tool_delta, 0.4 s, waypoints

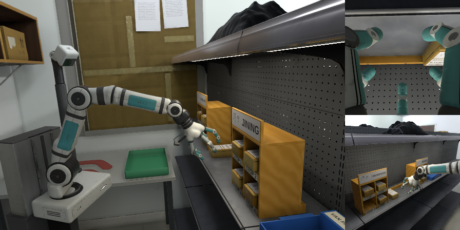R 146 389 1042, 59 81 7, 59 -49 64, 100, tips 0 -58 146, 55 -18 146, 34 46 146, -34 47 147, -55 -18 147. Base. Camera 479, -1 21 98, 100 6 0

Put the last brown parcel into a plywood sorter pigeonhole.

R593578538505500500501t500500500i500500500m501500500r500500500l500499500
